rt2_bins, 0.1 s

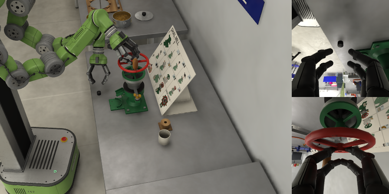R 653 -14 301, 69 -41 -59, 49 87 -3, 19, tips 19 -17 146, 18 17 146, -18 5 142, -18 -5 141. L 449 58 78, 0 -55 -84, 100 1 0, 38, tips 19 27 147, 18 -27 146, -18 -27 146, -18 27 146. Base. Camera 761 -1245 1290, -3 70 -71, 100 5 1

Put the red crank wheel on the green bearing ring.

0 128 128 125 128 127 129 247 128 128 128 128 128 128 128 128 128 128 128 128 128 128 128 128 128 128 178 128 128 128 128 128 128 128 128 128 128 128 128 128 128 128
